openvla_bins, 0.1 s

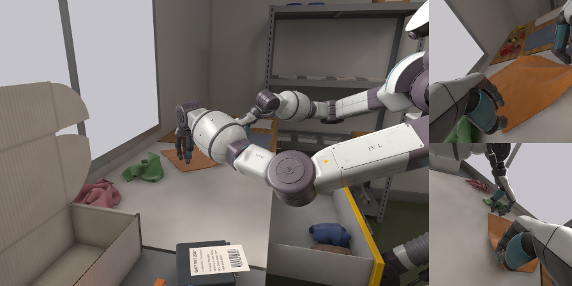R 94 24 1221, -12 95 30, -99 -9 -10, 0, tips 22 55 150, 30 67 153, 6 68 153. L -121 60 1146, -3 93 36, 42 33 -84, 24, tips 21 -36 153, 30 -80 154, 6 -80 154. Base. Camera 1273, 1 -95 -31

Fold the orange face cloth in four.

128 128 128 128 128 128 0 128 128 128 128 128 128 128 128 128 128 132 129 128 128 128 52 128 128 128 128 128 128 128 128 128 128 128 128
